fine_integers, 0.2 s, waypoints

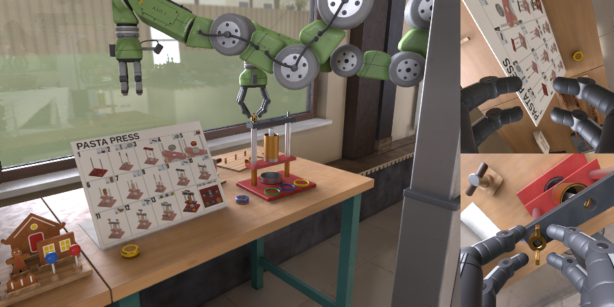R 502 89 284, -1 -1 -100, -59 -81 1, 22, tips 18 -19 146, 18 19 147, -18 19 146, -18 -19 147. L 532 510 383, -1 2 -100, -91 42 1, 29, tips 19 23 131, 18 -23 131, -18 -23 131, -18 23 130. Base. Camera -425 931 509, 75 -60 -28, -63 -78 -2
50160,8871,28398,29717,-9740,-56,2153,1850,-1902,14617,1842,1851,14673,-1842,1856,14601,-1842,-1874,14661,53156,51037,38310,-16835,26475,267,2945,1877,2260,13099,1842,-2285,13105,-1842,-2301,13056,-1842,2297,13035,0,0,0

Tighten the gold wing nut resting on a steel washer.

50164,8851,30160,29720,-9737,-56,2200,1850,-1851,14594,1842,1934,14641,-1842,1945,14700,-1842,-1927,14630,53168,51046,38306,-16839,26480,267,2951,1875,2255,13100,1842,-2293,13097,-1842,-2242,13085,-1842,2322,13046,-20,-2,2
